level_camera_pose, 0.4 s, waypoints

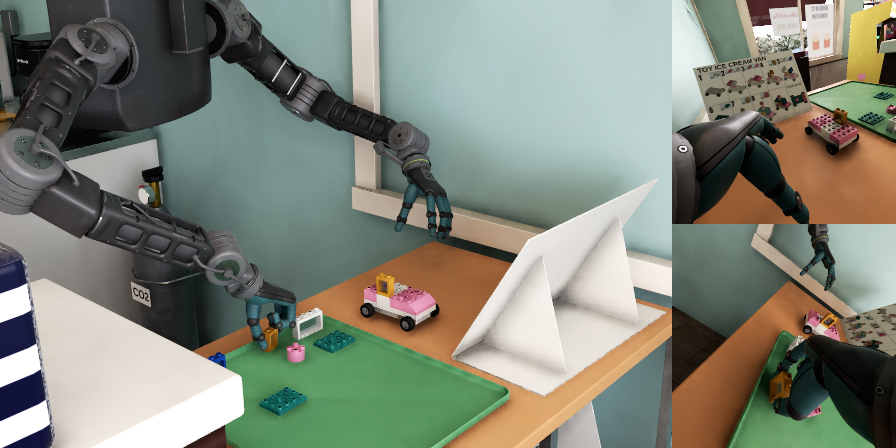R -142 750 1461, 0 100 0, 74 0 68, 12, tips 12 26 124, 27 64 126, 7 43 70, -10 41 62. L 150 668 1787, -24 90 -37, -60 16 78, 96, tips 15 12 123, 21 -106 124, 4 -106 125, -13 -107 122. Base. Camera 776, -1 34 94, 100 3 0
R464688615500600500574500568012t500500500i500500500m500500500r500500500 L538667697476590463440516578096t500500500i500500500m500500500r500500500 B500500500

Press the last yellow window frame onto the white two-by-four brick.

R465682616500600500574500568000t510527491i493472488m500500495r500501496 L538667697475589463440516579096
